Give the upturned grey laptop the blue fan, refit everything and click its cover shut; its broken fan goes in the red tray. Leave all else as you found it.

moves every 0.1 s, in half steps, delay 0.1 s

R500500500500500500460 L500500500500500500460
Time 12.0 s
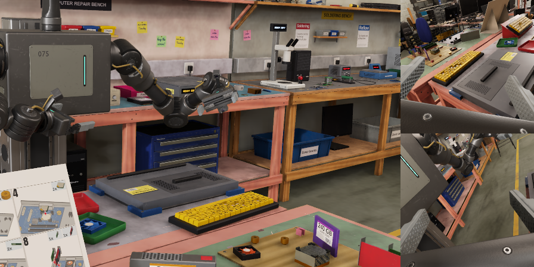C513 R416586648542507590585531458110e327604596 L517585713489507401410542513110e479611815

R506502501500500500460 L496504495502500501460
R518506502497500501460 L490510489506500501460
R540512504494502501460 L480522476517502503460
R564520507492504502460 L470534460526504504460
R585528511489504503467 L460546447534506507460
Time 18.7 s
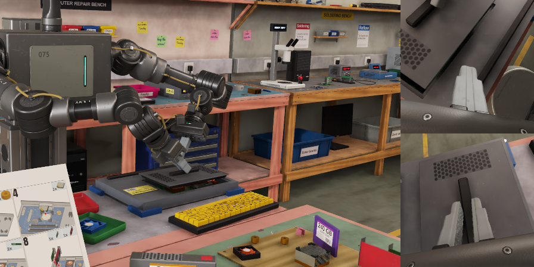C513 R494623651554570546565500424014e396579610 L489621683472574439409500542000e519583784

R424502434 L554436569500502500540
R421502430 L557438571500502500540
R422500433500502500500 L555438570500500500540
R425500435 L558440569502500501540
R431504441 L557440568500500500540
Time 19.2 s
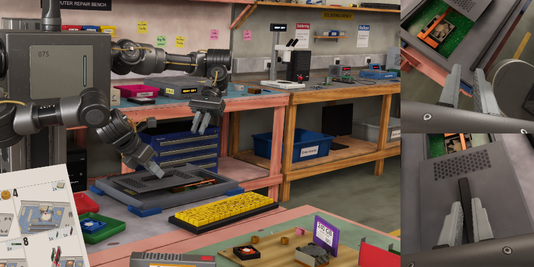C513 R475623635554570546565500424014e377583597 L503604701472574439409500542025e514558805

R448508456 L547448557500500500540
R465512469 L539458548500500500540
R483514485 L528474531500500500540
R496516495500500500525 L520486522500500500528
R501512498 L508494510
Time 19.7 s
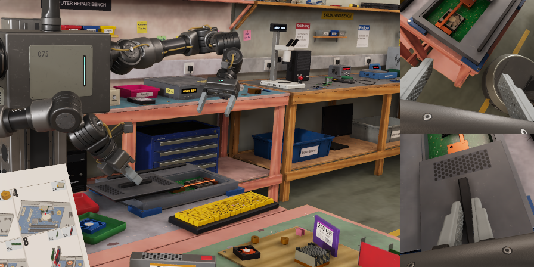C513 R462625624555570546565500424014e364584592 L514591715472574439409500542097e506537815

hold
hold
hold
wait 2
R499500502 L500500500
R499496502
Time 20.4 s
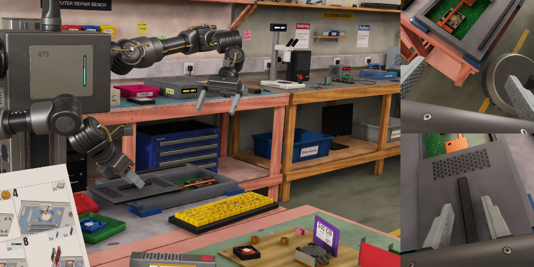C513 R462626624555570546564500424039e364585592 L515590716472574439409500542110e505536816

R502488501
R511482509499500502522
R527484524498500503500
R549490542496500507500
R566496557493498507500
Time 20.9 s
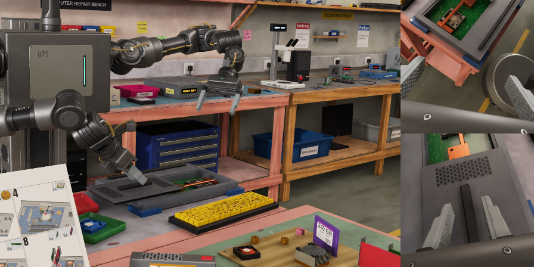C513 R465624626554571545564500424041e367583593 L515590716472574439409500542110e505536816

R573500564492498509500
R572502566492500509500
R566502560493500507500
R555500551494500506500
R541500537495500504500
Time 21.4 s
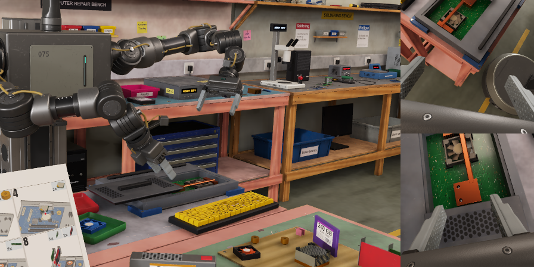C513 R482624642548578542565500424061e390576604 L515590716472574439409500542110e505536816

R526500523496500502500
R514500511
R507500504499500502500
R500500500
hold
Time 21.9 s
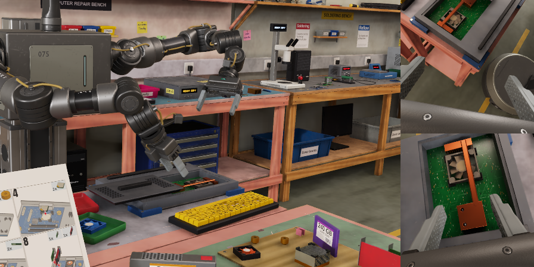C513 R489624648546580539565500424061e398573610 L515590716472574439409500542110e505536816

hold
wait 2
R499500502
R496498502
hold
R497498501
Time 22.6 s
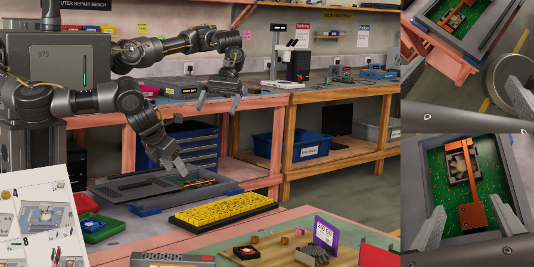C513 R489623648545580539566500424061e398573610 L515590716472574439409500542110e505536816

hold
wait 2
R500514500
R500530500
R500548500
R500552500
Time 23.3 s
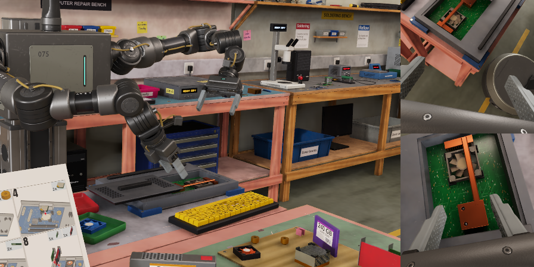C513 R489626648545580539565500424061e398574611 L515590716472574439409500542110e505536816

R500542500
R500526500
R500510500
hold
hold
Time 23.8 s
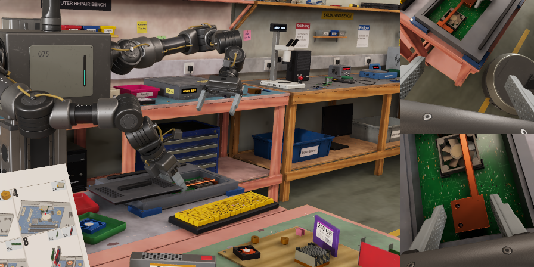C513 R489635648545580539566500424061e397579612 L515590716472574439409500542110e505536816

R500500500500500500460
R500500500501500498460
R500500500501500498460
R497500501500500500460
R497500501500500500490
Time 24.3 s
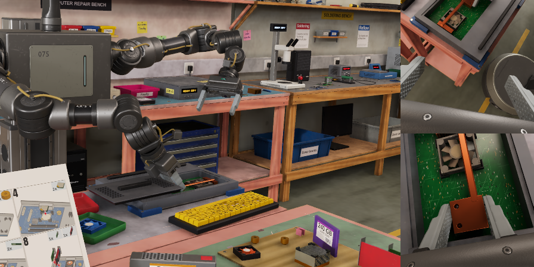C513 R489635648546580539565500424044e397579612 L515590716472574439409500542110e505536816

R499500502500500500490
R499500502500500500490
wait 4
R499488502
R497472501e501492498
R496446500
R489426495
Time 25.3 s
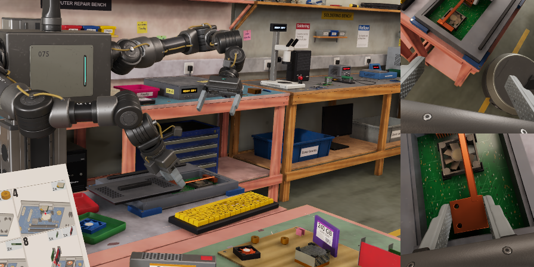C513 R489632648546580539565500424044e397578611 L516590716472574439409500542110e505535816

R468420483
R446430473e458468450
R422458463e435480438
R409482457e420492436
R402506453e405500436
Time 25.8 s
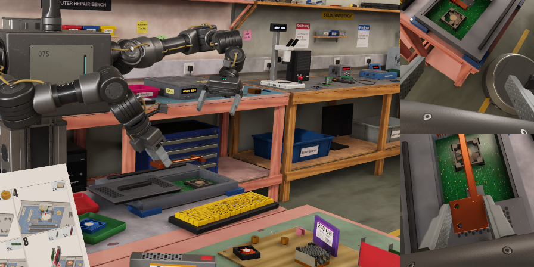C513 R476616642546580539565499424044e389571602 L515590716472574439409500542110e505536816

R401522455e403508444
R409530460
R419532464
R436534470
R458530481
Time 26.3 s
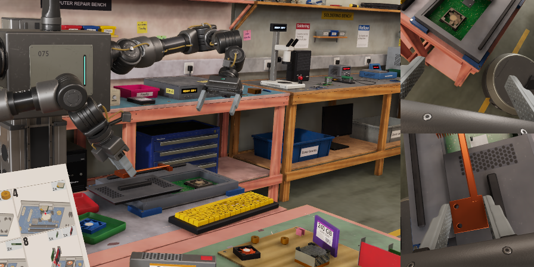C513 R453622631546580539565500424044e365574589 L515590716472574439409500542110e505535816

R478526491
R493518496500502500512
R500512500
R500504500
hold
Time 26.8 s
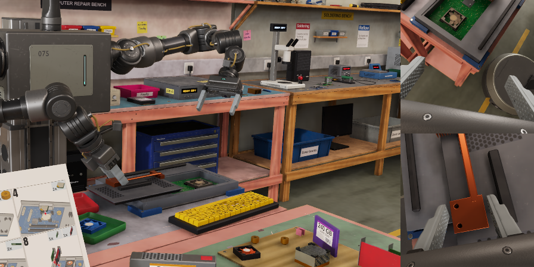C513 R449627630546580539565500424056e359578588 L515590716472574439409500542110e505535816

hold
hold
R500488500
R502474501
R512454507
R525440516501498498520
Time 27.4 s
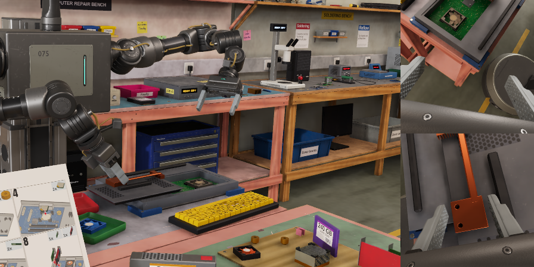C513 R449624629546580539565500424056e359576587 L515590716472574439409500542110e505535816

R552442530503498495500
R574460544505500496500
R588486552506500494500
R591502554506500494500
R591514554507500493500
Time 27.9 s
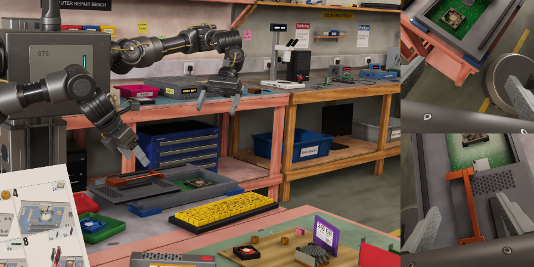C513 R464614638548577542565500424076e373571592 L515590716472574439409500542110e505535816

R589520553505500492500
R589526553505500492500
R589526553504500493500
R588526552504500493500
R584524550504500493500
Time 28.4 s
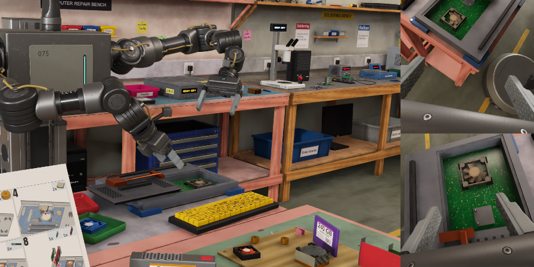C513 R487619652552572546566501425076e392574605 L515590716472574439409500542110e505535816

R572520543504502493500
R559518534503502495500
R538512522503500495500
R525506513
hold
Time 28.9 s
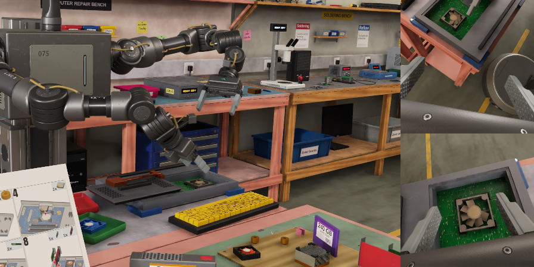C513 R504624662555568549566500425076e405575619 L515590716472574439409500542110e505535816

hold
R500500500
R500500500
hold
R500508500
R500520500
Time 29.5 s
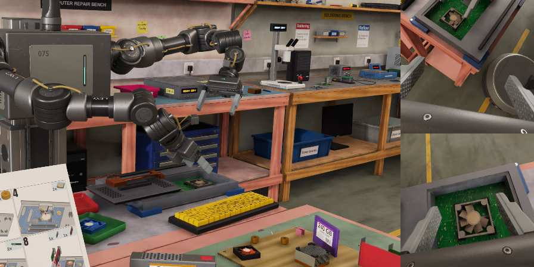C513 R506624663556567549566500425076e406575621 L515590716472574439409500542110e505535816

R500536500
R500548500
R500546500
R500532500
R498516499
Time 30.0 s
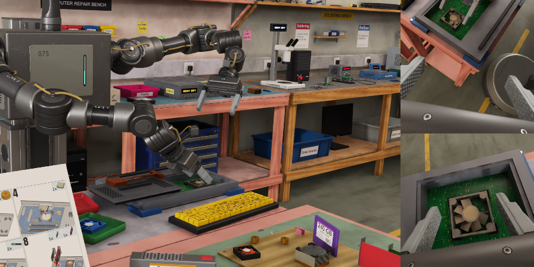C513 R506633663556567549566500425076e406579623 L515590716472574439409500542110e505535816

R498506499
hold
R500500500500502500475
hold
hold
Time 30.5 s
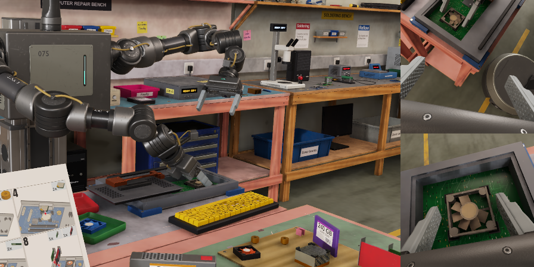C513 R506635663556567548565500424069e406580623 L515590716472574439409500542110e505535816

hold
hold
hold
hold
R497500501500498500504
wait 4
R499488502
R497472501500500500500
R487446494500502500500
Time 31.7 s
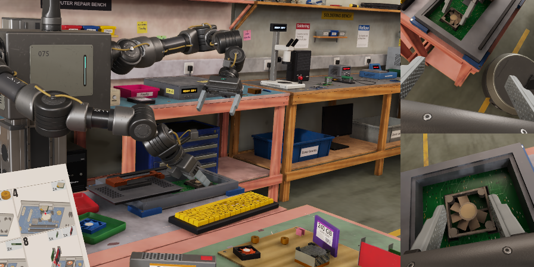C513 R506634663556567548565500424058e406580623 L516591716472574439409500542110e505535816

R475432484500506500500
R450438467500510500500e451498439
R429452451500516500500
R414472442502520501500
R408486440503520499500
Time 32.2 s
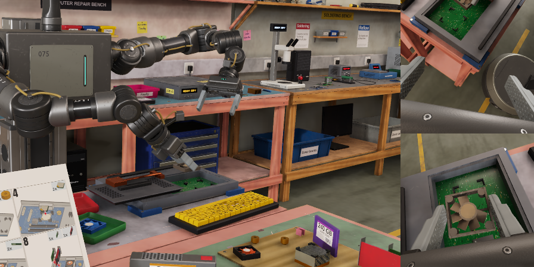C513 R495620655561567542558499418058e396578610 L515590716472574439409500542110e505536816

R403496440502520501500
R406502439500522500500
R408502440500522500500
R406504439500522500500
R406502439502520501500
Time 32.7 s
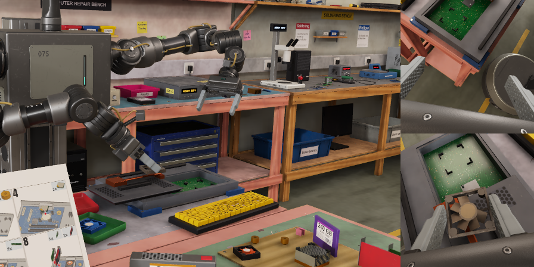C513 R470619640568567530541500409058e371584595 L515590716472574439409500542110e505535816

R406502439502520501500
R408502440500520500500
R408502440500522500500
R408502440500522500500
R406504439500522500500
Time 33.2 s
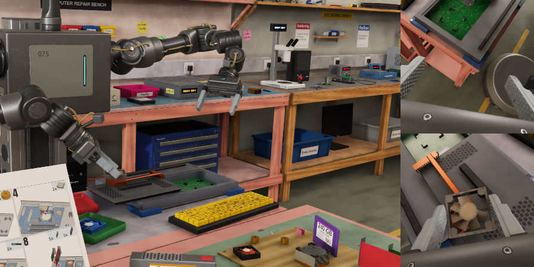C513 R446620624572567517523500403058e344586587 L515590716472574439409500542110e505535816

R408504440500520500500
R411508442502520501500
R425516451500516500500
R442526461500512500500
R466528479500508500500
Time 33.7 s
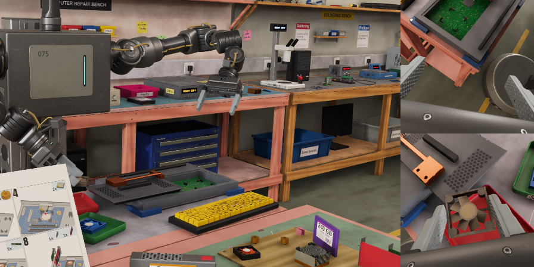C513 R424622610574567504506500400058e316584587 L515590716472574439409500542110e505535816

R487524490
R498514496
hold
hold
hold
hold
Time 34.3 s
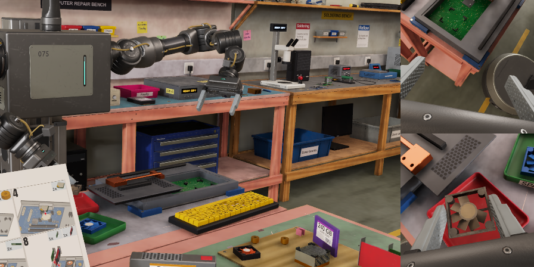C513 R421626607574567502503500400058e310586589 L515590716472574439409500542110e505535816

R501498503
hold
hold
hold
R500514500
R499528502500502500500
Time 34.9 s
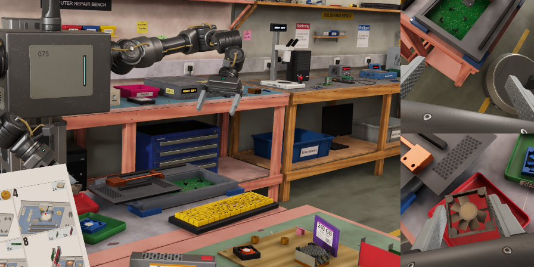C513 R421626608574567502503500400058e310586589 L515590716472574439409500542110e505535816

R499544502500504500500
R499550502500504500500
R497544501
R497528501500500500513
R498512499
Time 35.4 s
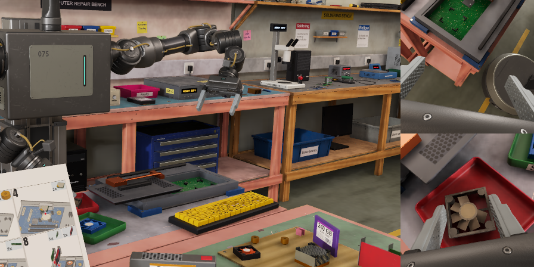C513 R421637608574567501501500400058e308593592 L515590716472574439409500542110e505535816

hold
hold
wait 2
R500492500
R501478498500502500500
R507458488500506500500
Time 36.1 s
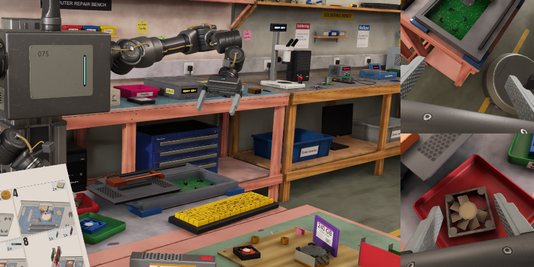C513 R421636608574567501501500400071e308593593 L515590716472574439409500542110e505535816

R516444475499510502500
R530444452499518502500
R541454431501528503500
R548470419502534501500
R550482416501534503500
